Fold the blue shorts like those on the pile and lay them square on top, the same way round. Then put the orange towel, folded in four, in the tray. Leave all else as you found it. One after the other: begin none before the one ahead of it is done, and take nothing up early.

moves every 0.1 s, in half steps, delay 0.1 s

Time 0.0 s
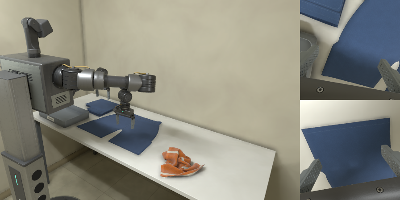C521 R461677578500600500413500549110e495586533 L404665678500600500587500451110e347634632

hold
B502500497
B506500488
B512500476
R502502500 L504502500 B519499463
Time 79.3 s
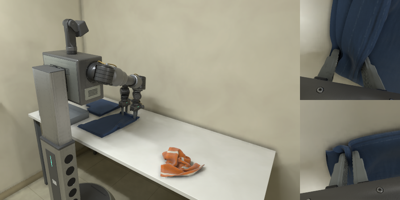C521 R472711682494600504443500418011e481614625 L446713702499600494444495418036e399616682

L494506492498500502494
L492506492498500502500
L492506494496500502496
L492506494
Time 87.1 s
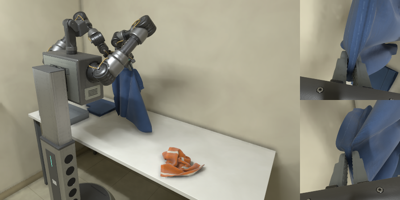C521 R465597660527576559456564437011e491515591 L438599679545576547456564437011e370513681

hold
hold
hold
hold
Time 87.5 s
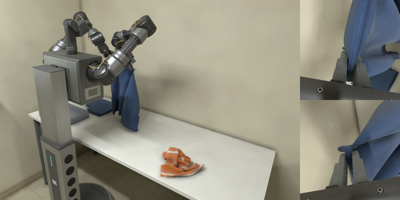C521 R465597660527576559456564437011e491515591 L438599679545576547456564437011e370513681

R500500500
hold
hold
hold
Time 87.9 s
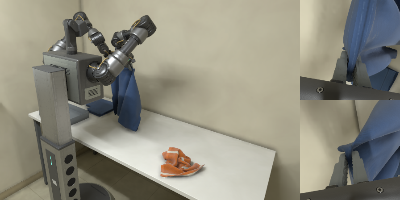C521 R465597660527576559456564437011e491515591 L438599679545576547456564437011e370513681

hold
hold
hold
hold
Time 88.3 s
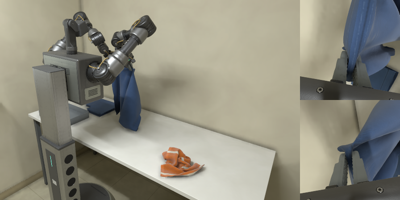C521 R465597660527576559456564437011e491515591 L438599679545576547456564437011e370513681

hold
hold
hold
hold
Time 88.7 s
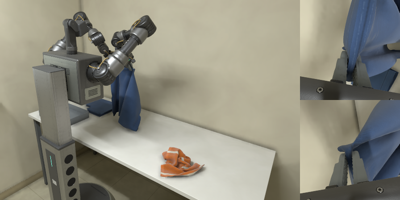C521 R465597660527576559456564437011e491515591 L438599679545576547456564437011e370513681

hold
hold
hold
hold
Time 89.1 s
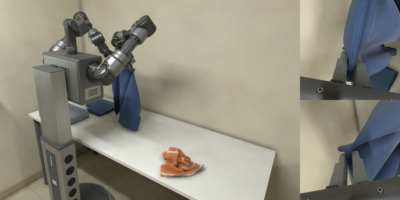C521 R465597660527576559456564437011e491515591 L438599679545576547456564437011e370513681

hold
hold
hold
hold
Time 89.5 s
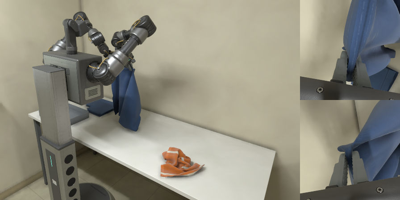C521 R465597660527576559456564437011e491515591 L438599679545576547456564437011e370513681

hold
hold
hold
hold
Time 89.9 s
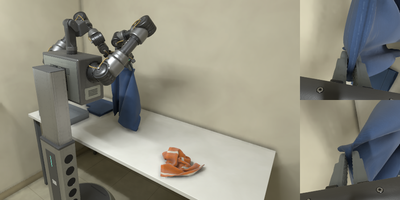C521 R465597660527576559456564437011e491515591 L438599679545576547456564437011e370513681

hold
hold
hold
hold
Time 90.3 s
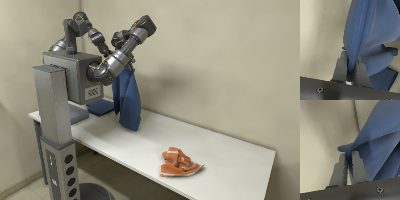C521 R465597660527576559456564437011e491515591 L438599679545576547456564437011e370513681

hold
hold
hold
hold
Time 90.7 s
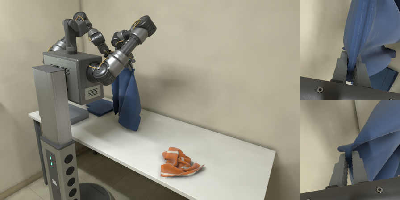C521 R465597660527576559456564437011e491515591 L438599679545576547456564437011e370513681

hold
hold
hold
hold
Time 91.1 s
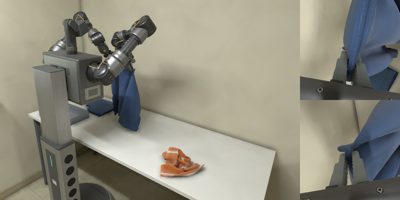C521 R465597660527576559456564437011e491515591 L438599679545576547456564437011e370513681

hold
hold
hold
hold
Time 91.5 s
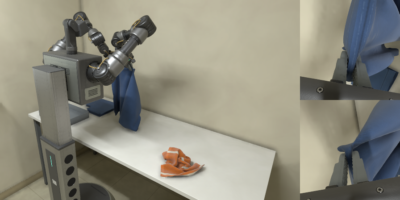C521 R465597660527576559456564437011e491515591 L438599679545576547456564437011e370513681

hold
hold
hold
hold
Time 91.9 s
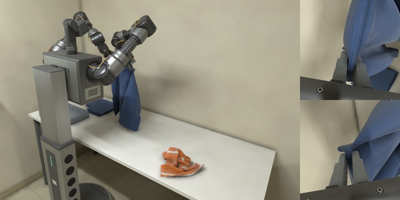C521 R465597660527576559456564437011e491515591 L438599679545576547456564437011e370513681

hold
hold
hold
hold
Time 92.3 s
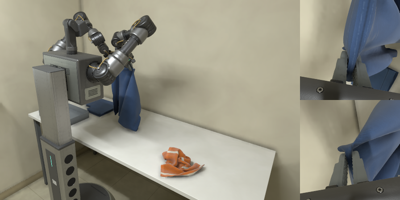C521 R465597660527576559456564437011e491515591 L438599679545576547456564437011e370513681

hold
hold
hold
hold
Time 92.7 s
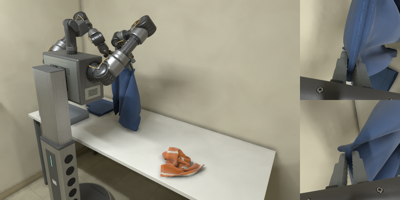C521 R465597660527576559456564437011e491515591 L438599679545576547456564437011e370513681

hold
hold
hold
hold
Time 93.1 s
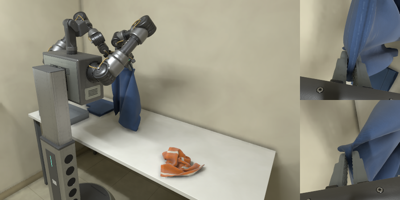C521 R465597660527576559456564437011e491515591 L438599679545576547456564437011e370513681

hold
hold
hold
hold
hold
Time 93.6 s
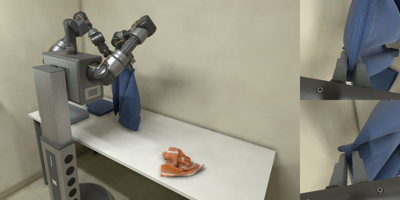C521 R465597660527576559456564437011e491515591 L438599679545576547456564437011e370513681

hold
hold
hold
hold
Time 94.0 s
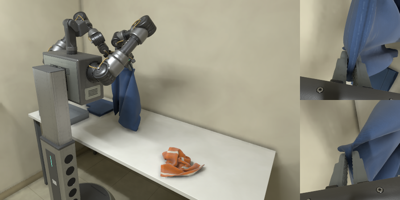C521 R465597660527576559456564437011e491515591 L438599679545576547456564437011e370513681

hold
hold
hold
R500494498502498500500 L500488498
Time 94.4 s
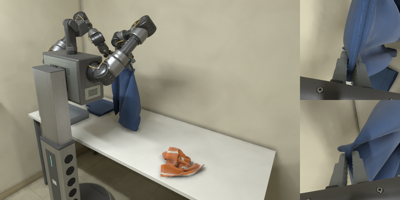C521 R465597660527576559456564437011e491515591 L438599679545576547456564437011e370513681

R502490496504496504500 L500478496502500498500
R502484494506492508500 L502466494504500496500
R502482494506490510500 L504458492506500496500
R504478492508488512500 L506448490506500496500e479470473
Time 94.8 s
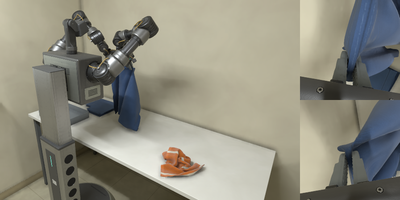C521 R465594660522575562456564437011e495516587 L438595679546575548457566438011e369511680

R502476494509486514500 L504444492506500494500
R502476494509486514500 L504444492506500494500
R500476496509486514500 L504444492508500494500
R498478498509486514500 L506444492508500494500
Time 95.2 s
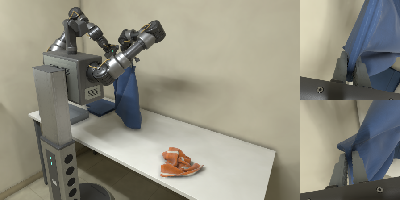C521 R465589659507572569456564437011e507523575 L440583677549571551460570442011e364504673

R498478498509486514500 L506444492508500494500
R498478498509486514500 L508442490506500496500
R496478498509486514500 L508438488506500496500
R494476500509484514500 L508436488506500494500e479476467
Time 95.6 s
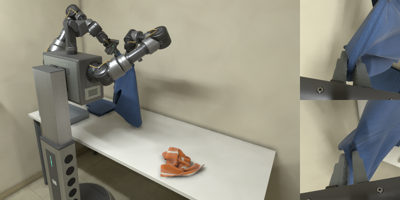C521 R464584659492567574456564437011e514530566 L442571675550567555461574445011e362500668

R494476500509484514500 L511434486506500494500e479476467
R494478500509486514500 L511436486506500494500e483480469
R496482500509486514500 L510442488506500494500e487482473
R496486500510486512500 L508452492506500494500
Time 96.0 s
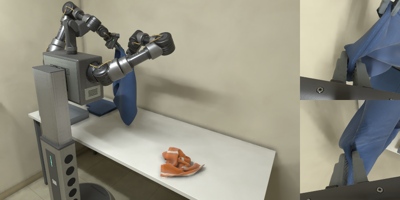C521 R463579659478560577456564437011e520538559 L444560672552563557464577448011e359496662

R498492500510486512510 L504462494506500496500
R498498500506490510505 L500476498504500496500
R498500500502494506519 L500488498
hold
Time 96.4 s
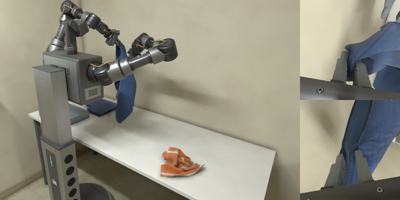C521 R463578659468554578456564437020e523544556 L445555671554560559465580450011e358495660

L498498500
hold
R500500498502500500520
hold
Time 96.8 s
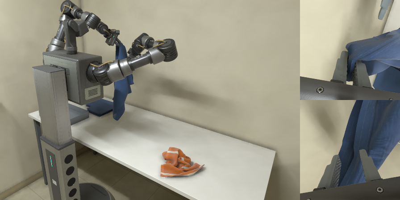C521 R462578659468554577456564437042e523544556 L445555671554560559465580450011e358495659

R502500496500500502518
R506494488498498504500e501500480
R515488479498496506513e503506464
R525482465498496508500e506512446
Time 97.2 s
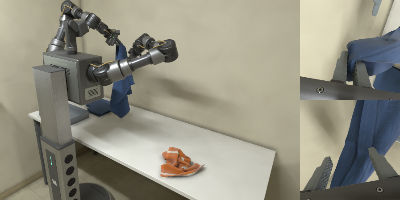C521 R463577658466554577456563436074e523545554 L445555671554560559465580450011e358495659

R536478455498496508512
R542476450498496508500
R546478450498496508507 L500498498
R542486458498496508500
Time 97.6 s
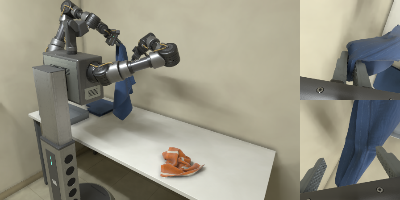C521 R471573648461553575454560434098e524548542 L445555671554560559465580450011e358495659

R539494466498496510500
R537502473498496510500
R535508475498494510504
R535514475498494510500
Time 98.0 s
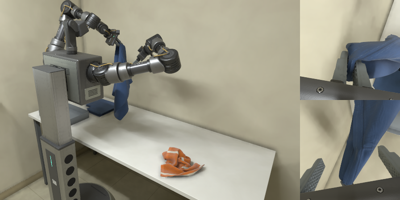C521 R480573641454551573452555432103e525556530 L445555671554560559465580450011e358495659

R535520475498496510500
R533526475498496510500
R533530477498496510503
R533536477498496512500
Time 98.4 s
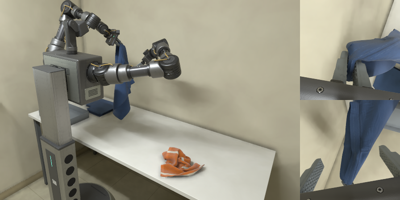C521 R487578635448548571451551429106e525562524 L445555671554560559465580450011e358495659

R531542479498496512500
R531548479498496510500
R531552479500496510503
R529552481500496510500
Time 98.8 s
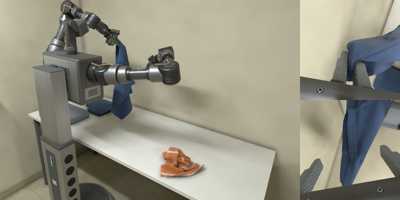C521 R493586632443545569449546427109e524567520 L445555671554560559465580450011e358495659

R525550483498496508500
R518542489498498506500
R512532492498498504500e498502496
hold
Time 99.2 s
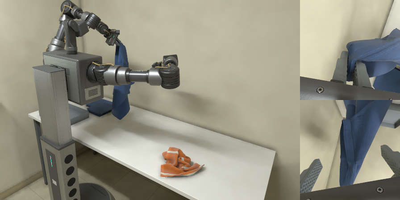C521 R498596628439543567448543426109e524572517 L445555671554560559465580450011e358495659

hold
R498500500500500500500
hold
hold
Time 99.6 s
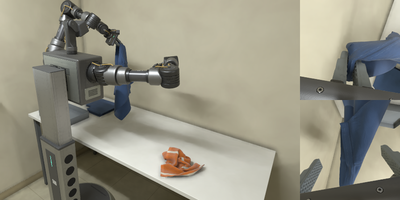C521 R498597628439542567449542425109e524571517 L445555671554560559465580450011e358495659

hold
hold
hold
hold
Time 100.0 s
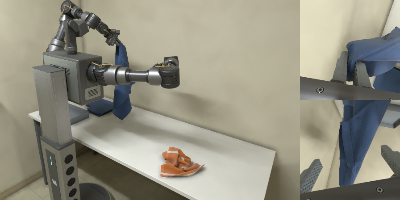C521 R498597628439542567448542425109e524571517 L445555671554560559465580450011e358495659

hold
hold
hold
hold
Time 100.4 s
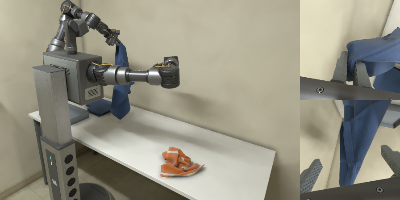C521 R498597628439542567448542425109e524571517 L445555671554560559465580450011e358495659

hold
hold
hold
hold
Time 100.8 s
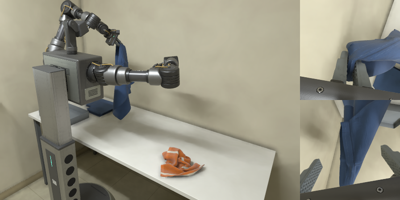C521 R498597628439542567448542425109e524571517 L445555671554560559465580450011e358495659

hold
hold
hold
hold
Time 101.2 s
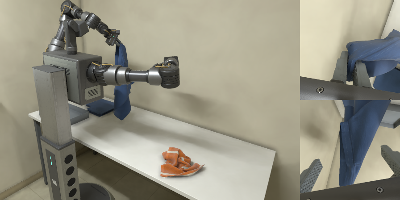C521 R498597628439542567448542425109e524571517 L445555671554560559465580450011e358495659

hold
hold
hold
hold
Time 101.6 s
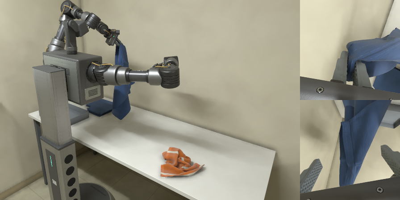C521 R498597628439542567448542425109e524571517 L445555671554560559465580450011e358495659

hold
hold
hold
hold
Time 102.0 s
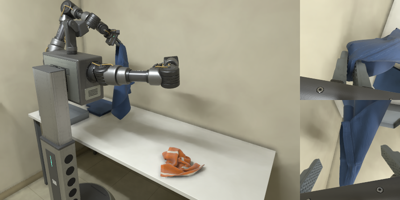C521 R498597628439542567448542425109e524571517 L445555671554560559465580450011e358495659

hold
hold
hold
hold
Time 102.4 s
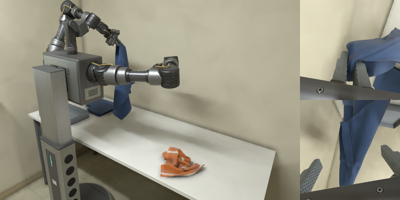C521 R498597628439542567448542425109e524571517 L445555671554560559465580450011e358495659

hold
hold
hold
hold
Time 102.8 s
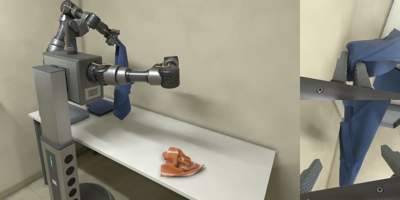C521 R498597628439542567448542425109e524571517 L445555671554560559465580450011e358495659

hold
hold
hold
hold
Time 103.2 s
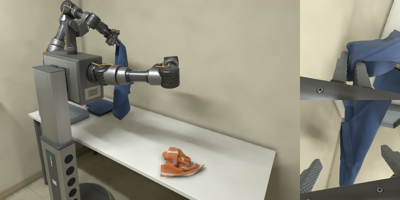C521 R498597628439542567448542425109e524571517 L445555671554560559465580450011e358495659

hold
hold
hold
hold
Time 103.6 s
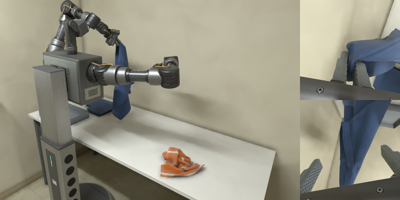C521 R498597628439542567448542425109e524571517 L445555671554560559465580450011e358495659

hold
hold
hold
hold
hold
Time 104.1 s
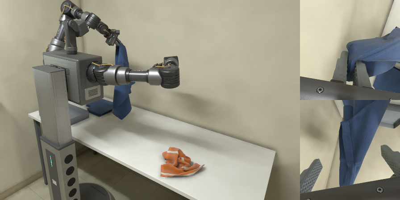C521 R498597628439542567448542425109e524571517 L445555671554560559465580450011e358495659

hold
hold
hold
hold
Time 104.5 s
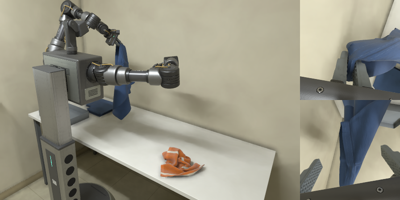C521 R498597628439542567448542425109e524571517 L445555671554560559465580450011e358495659

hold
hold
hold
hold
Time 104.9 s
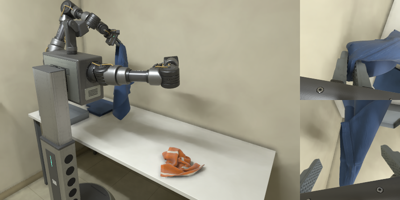C521 R498597628439542567448542425109e524571517 L445555671554560559465580450011e358495659

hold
R500504500 L498498500500502500500
R500508502498500502500 L498498500500504500500
R500514504498498504500 L498498500500508500500
R498516506498498506495 L500500500500510498500
